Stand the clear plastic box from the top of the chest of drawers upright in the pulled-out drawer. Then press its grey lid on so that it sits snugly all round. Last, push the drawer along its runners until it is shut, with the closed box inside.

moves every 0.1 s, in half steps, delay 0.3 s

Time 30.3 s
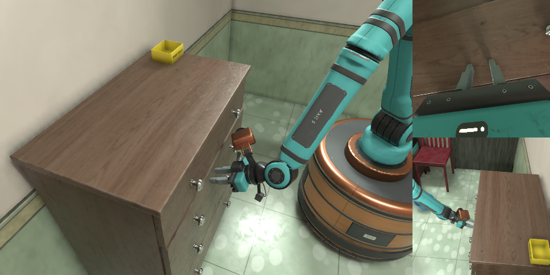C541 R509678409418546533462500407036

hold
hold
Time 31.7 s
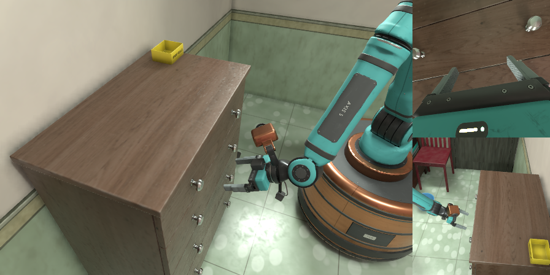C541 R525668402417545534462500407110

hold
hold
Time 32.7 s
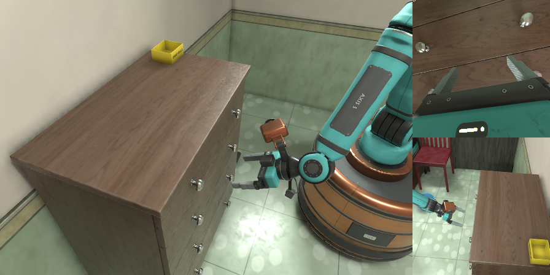C541 R529663400417545534462500407110

hold
hold
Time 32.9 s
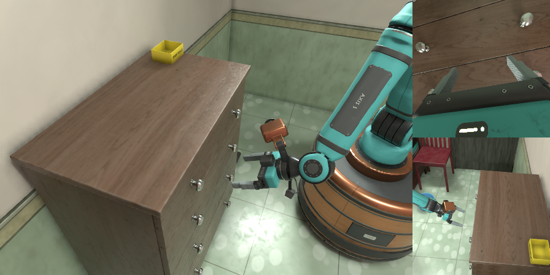C541 R529663400417545534462500407110

done
